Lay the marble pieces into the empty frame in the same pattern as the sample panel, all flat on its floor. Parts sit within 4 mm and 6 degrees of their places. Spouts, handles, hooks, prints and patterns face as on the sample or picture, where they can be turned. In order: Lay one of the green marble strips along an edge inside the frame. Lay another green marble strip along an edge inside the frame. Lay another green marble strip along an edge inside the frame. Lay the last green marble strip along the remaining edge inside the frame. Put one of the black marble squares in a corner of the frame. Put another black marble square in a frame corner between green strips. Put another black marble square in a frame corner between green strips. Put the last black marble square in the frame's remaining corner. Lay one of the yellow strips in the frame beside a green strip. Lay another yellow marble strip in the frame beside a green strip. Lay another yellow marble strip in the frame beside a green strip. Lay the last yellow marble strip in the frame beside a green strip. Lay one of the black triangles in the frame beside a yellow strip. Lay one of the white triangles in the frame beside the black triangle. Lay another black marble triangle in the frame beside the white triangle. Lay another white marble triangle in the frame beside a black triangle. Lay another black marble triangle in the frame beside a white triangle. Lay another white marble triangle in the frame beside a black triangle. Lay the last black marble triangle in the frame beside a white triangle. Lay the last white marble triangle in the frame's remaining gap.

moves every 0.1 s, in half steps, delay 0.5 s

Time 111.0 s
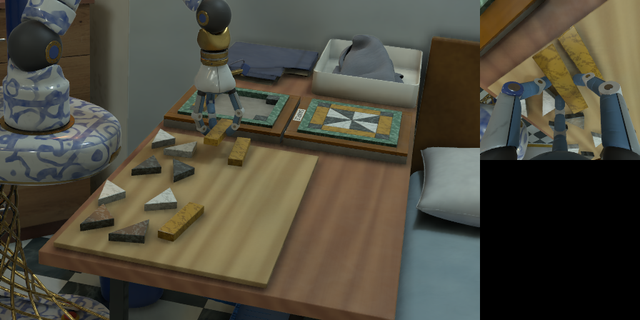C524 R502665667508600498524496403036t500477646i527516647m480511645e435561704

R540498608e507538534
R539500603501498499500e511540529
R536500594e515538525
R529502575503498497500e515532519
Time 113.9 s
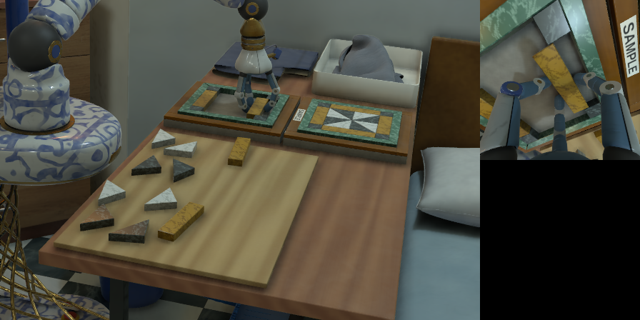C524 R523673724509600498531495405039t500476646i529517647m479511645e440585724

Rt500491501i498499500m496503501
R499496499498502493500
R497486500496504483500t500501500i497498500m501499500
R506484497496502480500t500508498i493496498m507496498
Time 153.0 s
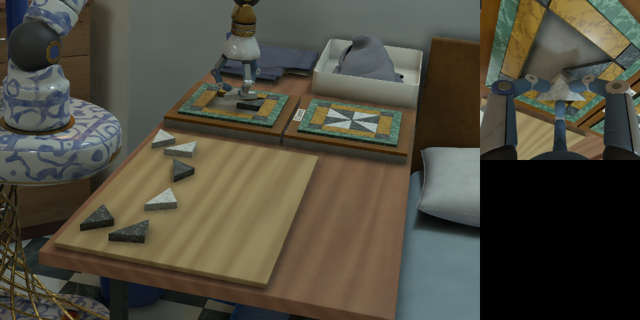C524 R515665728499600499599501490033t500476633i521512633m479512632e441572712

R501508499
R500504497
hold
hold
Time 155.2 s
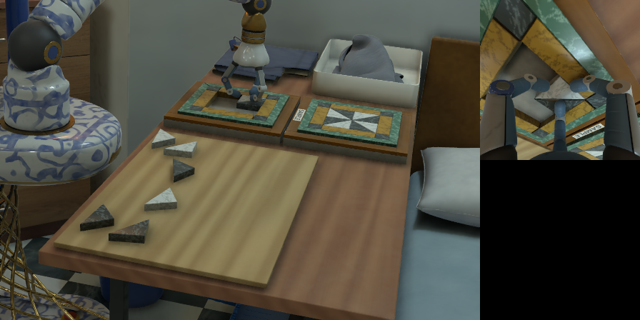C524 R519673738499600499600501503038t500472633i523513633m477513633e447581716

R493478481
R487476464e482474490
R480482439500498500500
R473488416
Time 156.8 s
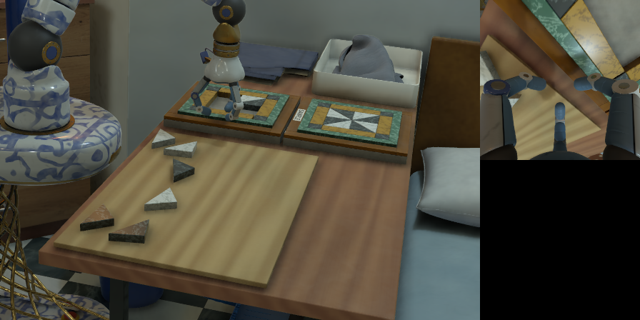C524 R501668681500600500600500506047t500468633i527516633m473516633e437555691

R465506390499498501500
R468510395
R474516412
R480520433500498500500
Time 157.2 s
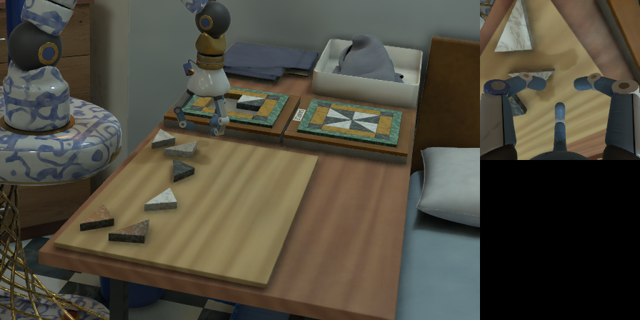C524 R493667656501600500600499508047t500468633i527516633m473516633e436551680

R488520460
R493514481e517510499
R498506496e510506507
R500502500e503502503
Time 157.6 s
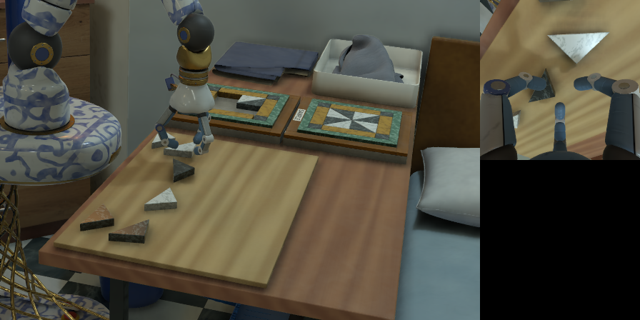C524 R486670634500600500600500509047t500468633i527516633m473516633e439551670

hold
hold
hold
R501506499
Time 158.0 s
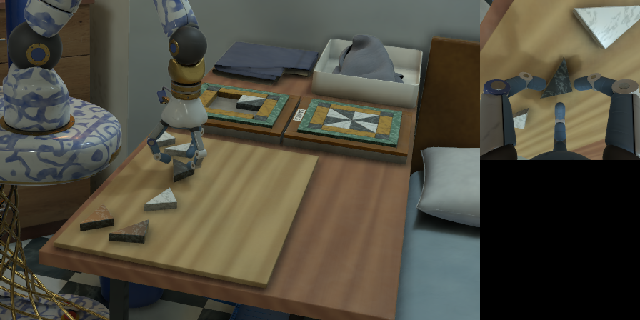C524 R484673628500600501600500510047t500468633i527516633m473516633e443552668

R501514499
R503516500
R500514500t500502500i497499500m503498500
Rt500508500i493496500m508496500
Rt500511500i490494500m511494500
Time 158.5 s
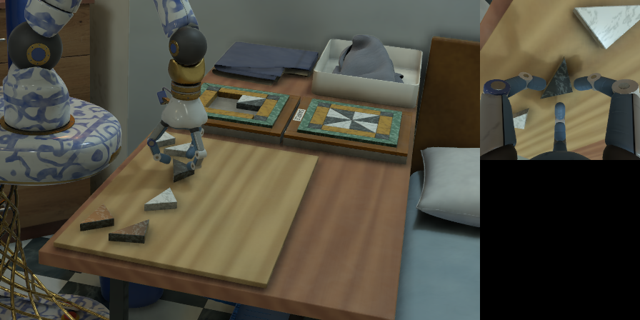C524 R484674628500600500600500510047t500468633i527516633m473516633e443553668

Rt500510500i490494500m509495500
Rt500501500i498499500m505497500
Rt500500498i497498497m503498497
Rt500503497i494496495m506496495
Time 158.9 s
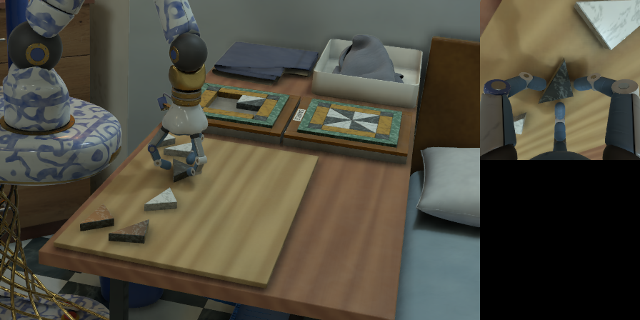C524 R485677628500600500600500510042t500471633i525515633m475514633e446554667

Rt500504497i492495495m507496495
Rt500504498i494496496m506497496
R500496500
R500492500
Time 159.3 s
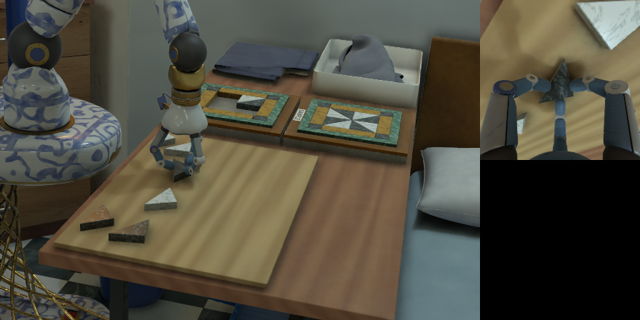C524 R485676628500600500600500510033t500475633i521513634m480512634e445554667

R500480500i493496496
R502470504
R504460520500498500500
R508454536499496501500t500505498m507496496
R515464564499492501500
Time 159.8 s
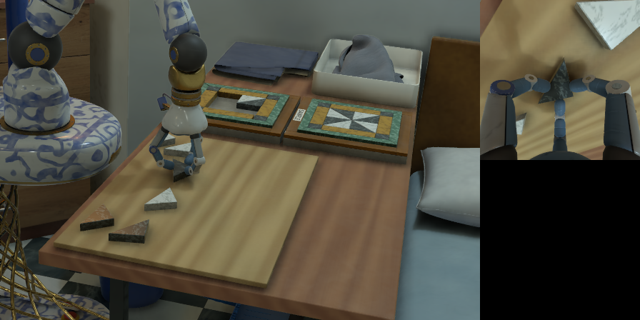C524 R485676628500600500600500509033t500475632i521512633m480511633e445554667

R522480590500488500500
R524492605500488500500e481498536
R524498613500486500500e489504542
R526500615501486501500e494508540
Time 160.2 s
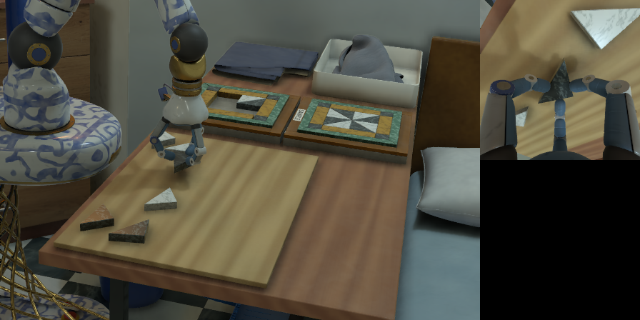C524 R485669631500600500599500510033t500475633i521512633m481512633e438550669

R527500616503486500500e496510540
R527500616501486499500
R526500618501486499500
R526500615503486500500
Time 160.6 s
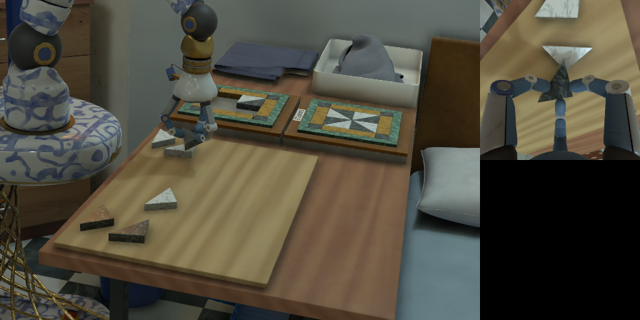C524 R489665648500600499598500517032t500475633i521512633m481512633e433549675

R527498616503486500500t500505497i494495496m505495496
R527498616500486500500e510526552
R527500616501486499500e510532555
R527500616503486500500e513534552
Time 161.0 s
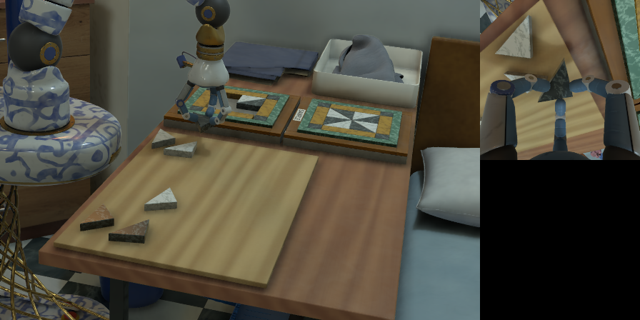C524 R496665677500600499596500529032t500475633i521512633m481512633e432552687

R527500613503486500500
R527500610501486499500
R525500603501488499500
R520504583501490499500
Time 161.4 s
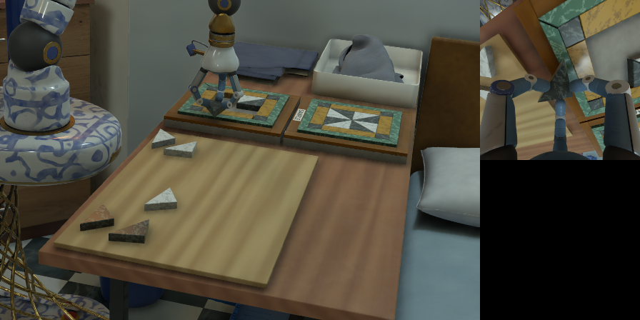C524 R501665700500600499593501538032t500474633i521512633m481512633e434556695

R514508559503492500500
R510510531
R505514510t500506497m504494497
R501512501
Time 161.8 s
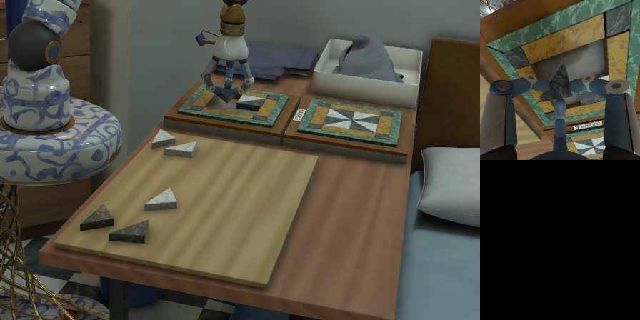C524 R507665728500600499587501549032t500474633i521512633m481511633e438566708

R501510499
hold
hold
hold
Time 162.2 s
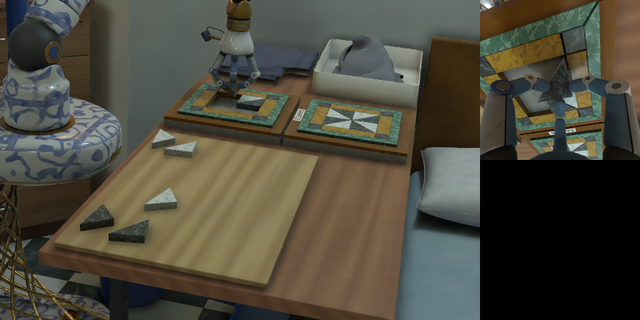C524 R510667739499600500585501552032t500474633i521512633m481511633e441571711

hold
hold
R503502500494496500500
R503504500492494500500
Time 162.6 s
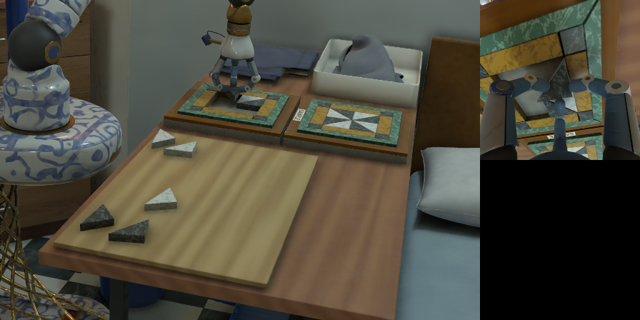C524 R510669739500600500585500552032t500474633i521512633m481511633e441572712

R503510500494496500500
R501514499
R501514501
R502510504t500505497i496497498m503496498
R501506501t500502499i499499499m501499499
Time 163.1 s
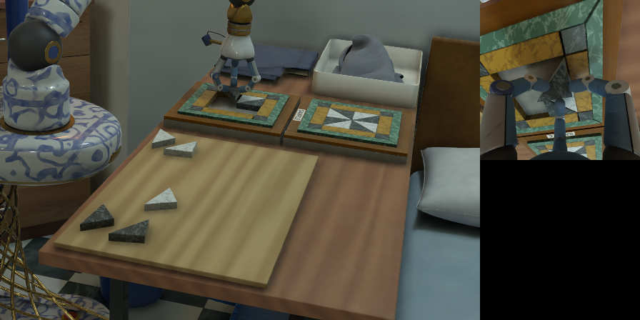C524 R510670739500600497584502554032t500474633i521512633m481511633e442573713

Rt500499500i501500500m499500500
R500500500t500498500i501501500m499501500
Rt500497500i502501500m498501500
Rt500494500i506503500m493504500
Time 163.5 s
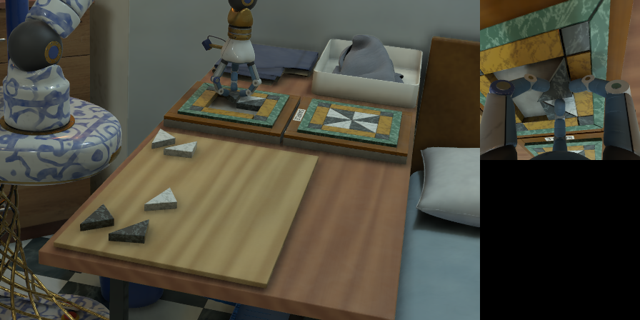C524 R511673739499600496584503555032t500474633i521512633m481511633e443575714

Rt500496500i505503500m493504500
hold
hold
R499494499i501501500e496502504
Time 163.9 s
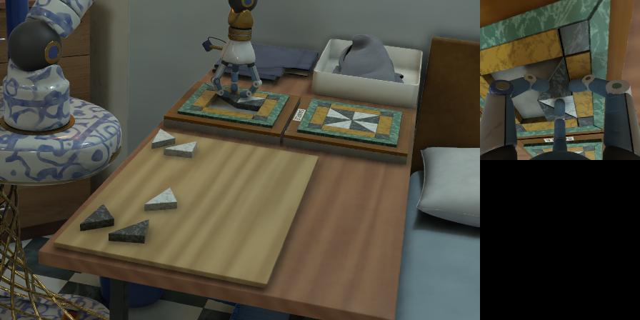C524 R511673739500600496584502555034t500473633i521512633m480511633e443575714

R498486496
R495478482500496500500
R488476462500492500500
R480482436500488500500
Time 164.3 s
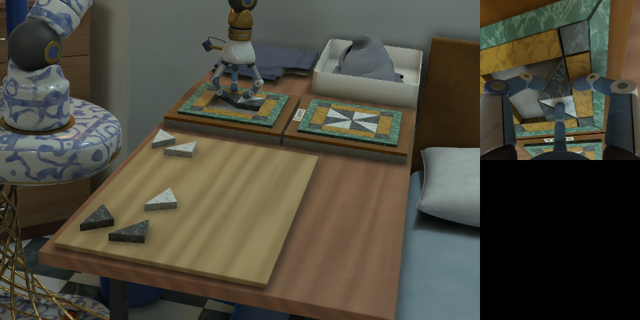C524 R511673739499600496584502555046t500468633i526515633m473515633e443575714

R473488414501484501500
R468494398501480501500
R465498390500478500500e480452444
R464500387500476500500e480456444
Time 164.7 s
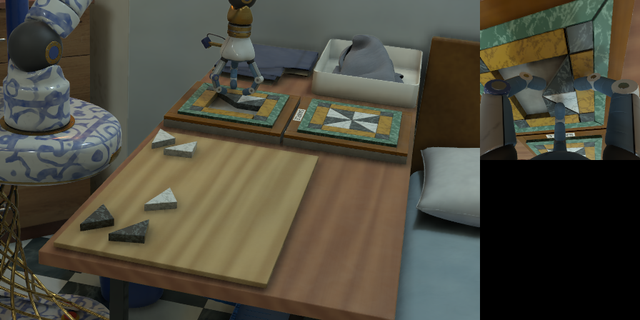C524 R509669735500600496582502557047t500468633i527516633m473515633e441571712

R466498386500476500500e486462441
R466498386500478500500e487466440
R466500386500478503500e487470440
R466500386500478503500e488476441
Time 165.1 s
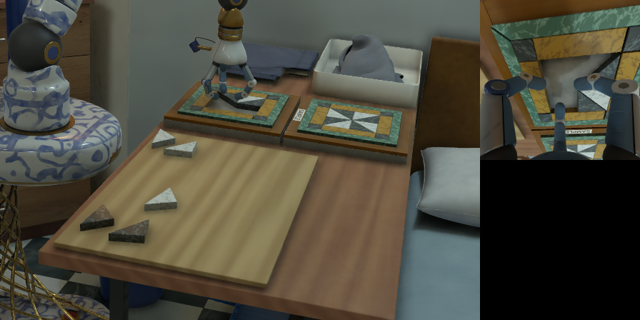C524 R503668714500600498573501568047t500468633i527516633m473515633e436560700

R466500386500478500500e487478443
R466504388500478500500
R468510393499478501500
R474518412499482501500
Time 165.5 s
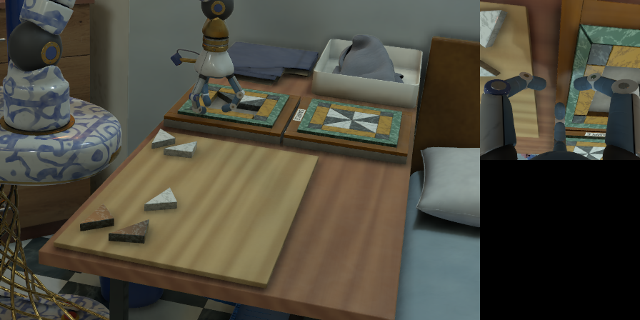C524 R495668689501600499560500580047t500468633i527516633m473515633e433552686

R480522433499486501500
R488518460499492501500
R495514482
R498508493
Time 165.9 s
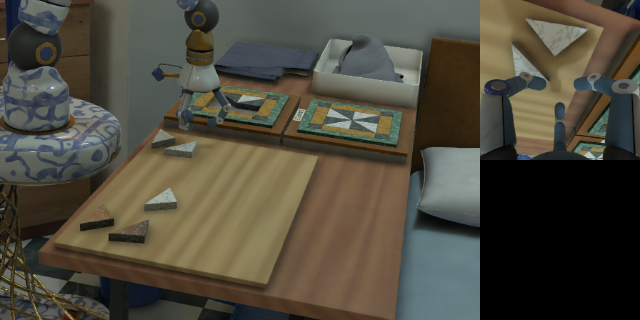C524 R488669664501600500545500589047t500468633i527516633m473515633e431548674

R500502497500500500500
hold
hold
hold
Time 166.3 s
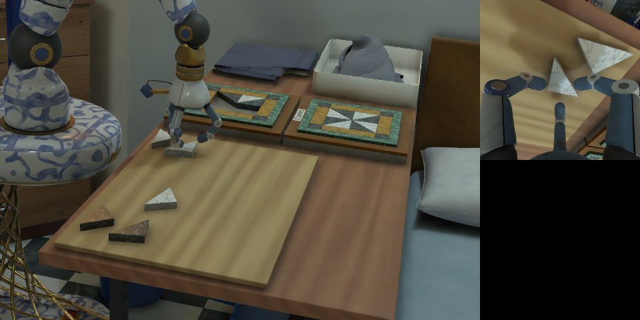C524 R485673655500600500539500592047t500468633i527516633m473515633e434548670

R501506501500498500500
R501514501
R501514501
R500512500t500502500i497498500m503499500
Rt500507500i492496500m508496500
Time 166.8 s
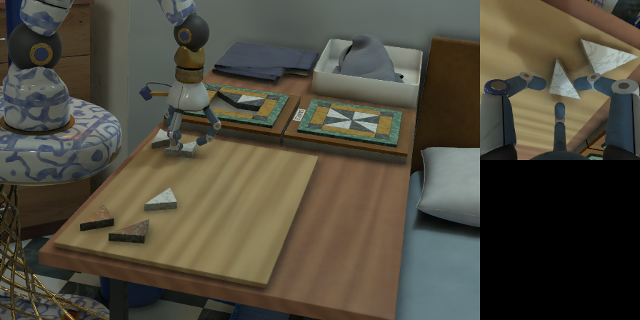C524 R484673654500600500539500592047t500468633i527516633m473515633e434548670

R500502500t500511500i489494500m511494500
Rt500511500i491495500
Rt500505499i500500499
Rt500501497i497498497m503498497
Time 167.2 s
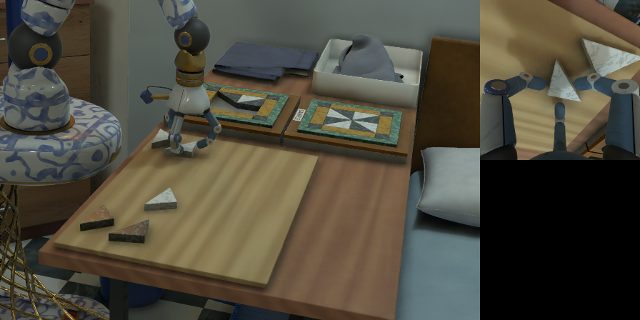C524 R485676654500600500538500593047t500468633i527516633m473515633e437550671

Rt500503496i494496495m506496495
Ri493495496m506496495
Ri493496497
R500496500t500503498i494497498m505498497
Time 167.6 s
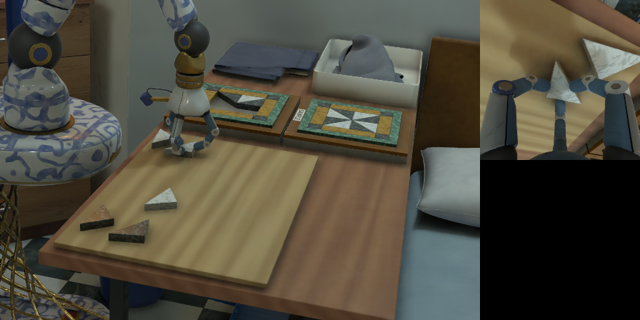C524 R485676654500600500538500593032t500476635i521512634m479512634e437550671

R500490500
R500480500i494497497
R502470504500502500500
R504460520500512500500
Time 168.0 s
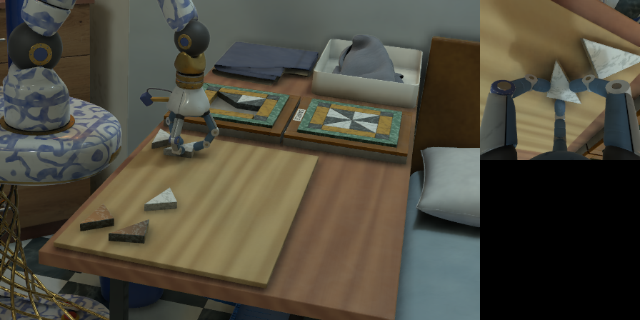C524 R485676654500600500538500592033t500475633i521512633m480512633e437550671

R509456541500524500500t500504498i493497496m506497496
R515466570500542500500e477496528
R521480597500560500500t500505498i492496496m507496496
R524492616499570501500
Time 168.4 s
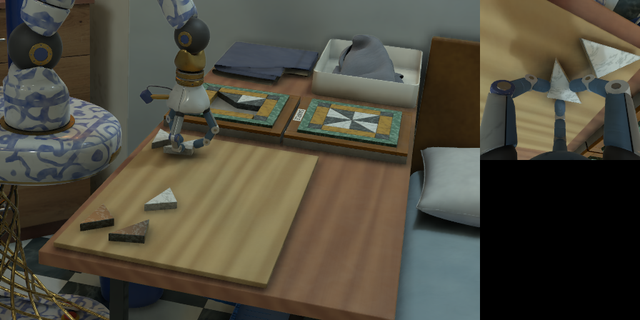C524 R485673655500600500538500592033t500475633i521512633m480512633e434548670

R526498623500576500500
R528500627500580500500i492496495
R528500627500580500500e506532580
R528500627501578499500e502538585
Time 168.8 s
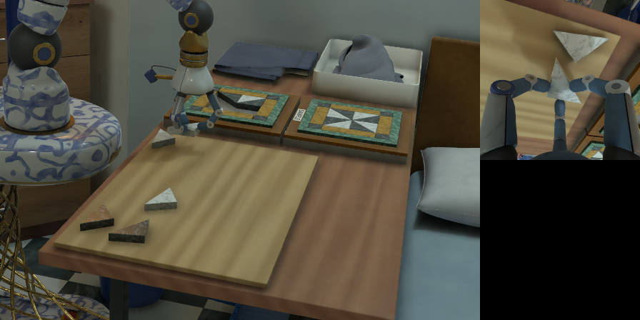C524 R487666663500600500555500584033t500475633i521512633m480512633e429547673

R527500629501578499500e501544582
R526500623503576500500e503548578
R527502613501572499500
R520504591501556499500
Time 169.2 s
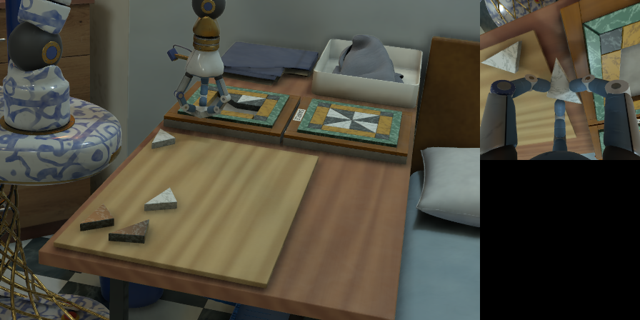C524 R493665694500600499594501535033t500475633i521512633m480511633e430553692

R516508566501540499500
R509512535503524500500
R504516514503510500500
R501514501
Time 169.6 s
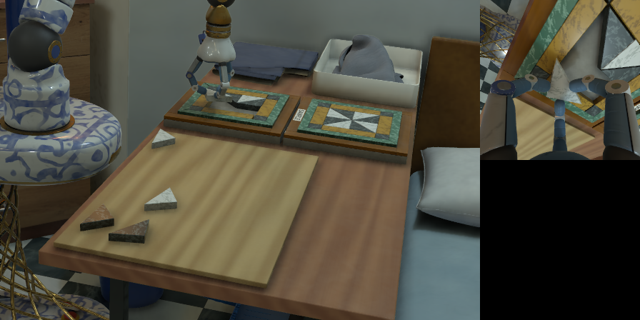C524 R499665721499600499597500478033t500475633i521512633m480511633e430563709

R501510499
hold
hold
hold
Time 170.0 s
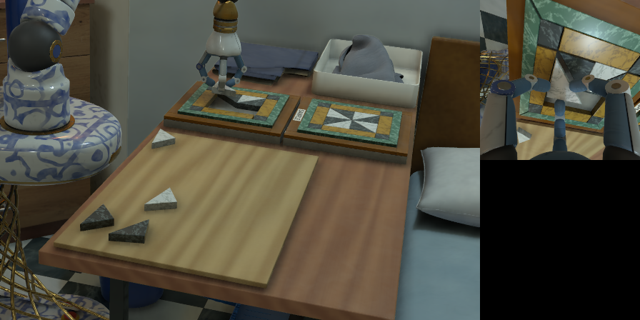C524 R501667734499600499588500453033t500475633i521512633m480511633e431569715

hold
hold
R500502497504498496500m507498496
R500506497507498493500
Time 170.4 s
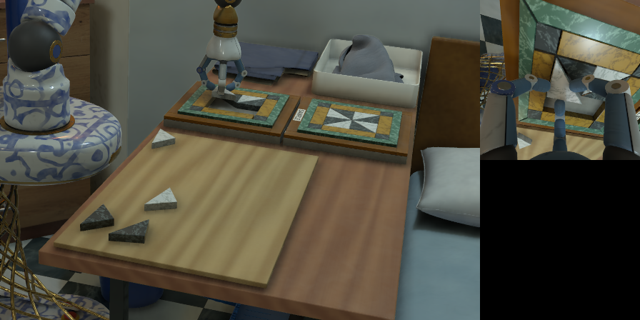C524 R502669734500600500588500453033t500475633i521512633m480511633e432569715

R499512499
R500516500501498499500
R499514501
R499510501t500503498i494497497m506498497
R499506501t500501499i498499499m502499499
R500504500t500499500i501500500m499500500
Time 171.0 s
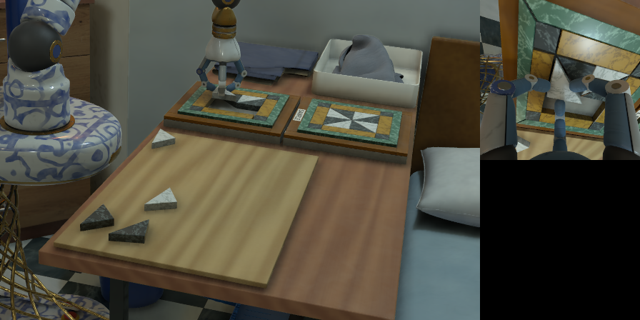C524 R502670733503600503588499453033t500475633i521512633m480512633e431568714

Rt500498500i501501500m499501500
Rt500497500i502501500m498501500
Rt500496500i503502500m497502500
Rt500493501i505503500m494503500
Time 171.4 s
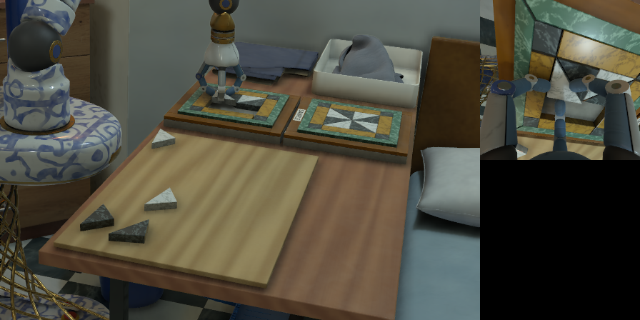C524 R502673734503600503589499454033t500475633i521512633m480512633e432569715

Rt500493501
Rm496502500
Rt500496500
R500496500i500501499
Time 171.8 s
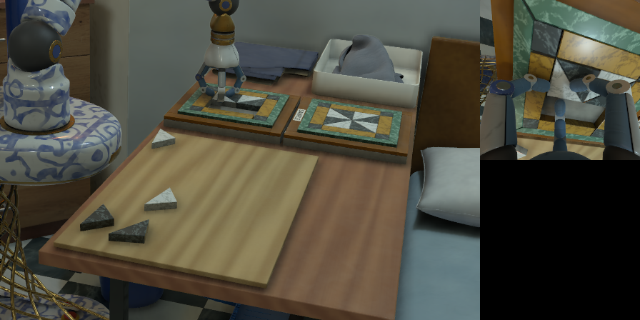C524 R502673734503600503589499454036t500474633i523513633m479512633e432569715

R499488499
R495480488t500502500
R490476469t500503500
R483478441
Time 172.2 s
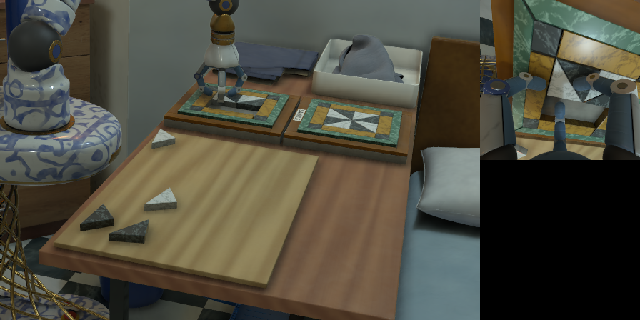C524 R502673734503600503589499454047t500468633i527515633m473515633e432569715

R474484415499498501500e482462460
R468492393499496501500e485460451
R463498380499496501500e487458443
R461500373499496501500e491460438
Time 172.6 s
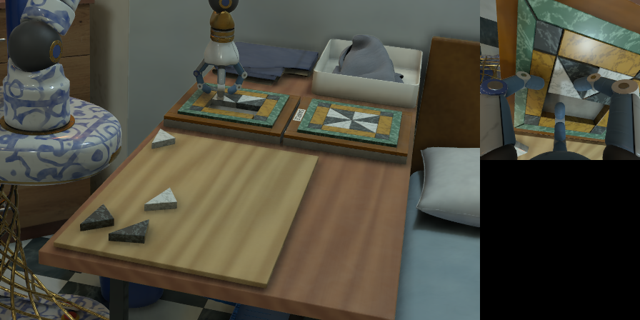C524 R501670732503600503589499454048t500466633i527516632m473515633e430565712

R461500373e492464437
R461500373497496503500e492470437
R461498373e492474437
R462498375497496500500e493478439
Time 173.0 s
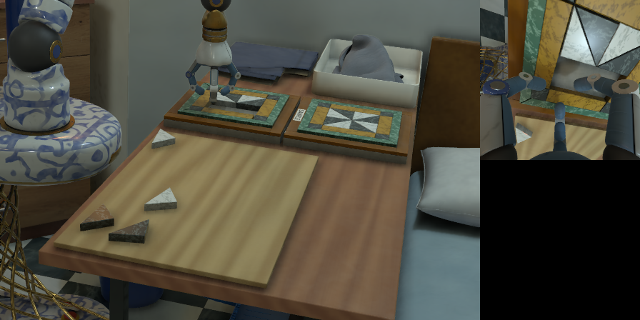C524 R495668712503600503590499456047t500468633i527516632m473515633e427556701

R462500375497496500500
R461500373
R462500372497496503500
R464500373
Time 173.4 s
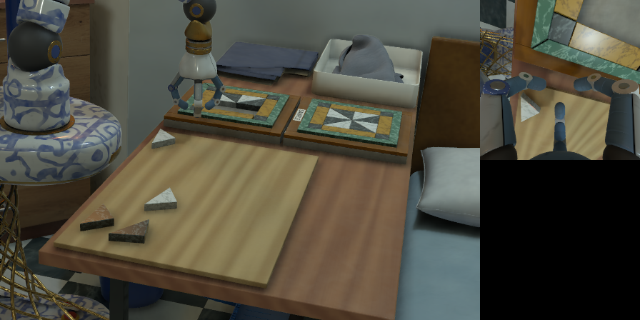C524 R486668684502600503591499458047t500468633i527516632m473515633e425549686

R464500373496496502500
R464500373
R462500372497498500500e534508471
R464500370497496500500
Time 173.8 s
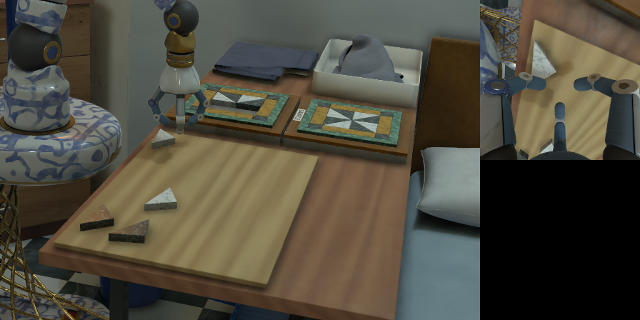C524 R478667657502600503592499460047t500468633i527516632m473515633e424545673

R465500372496496502500
R464500370
R462500372496496502500
R464504373
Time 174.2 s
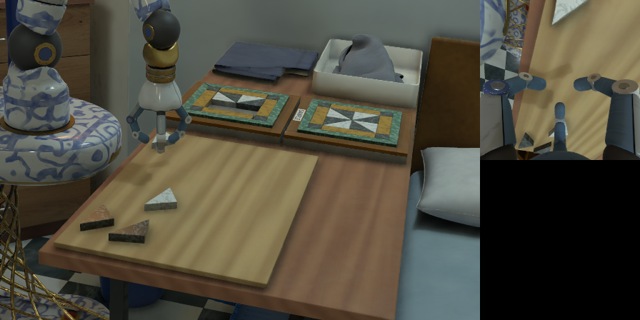C524 R469667629501600503593500463047t500468633i527516632m473515633e428546665

R464510376497498500500e549536428
R469514388497498500500e542538430
R474520409497496500500e529536438
R481520440e517526454
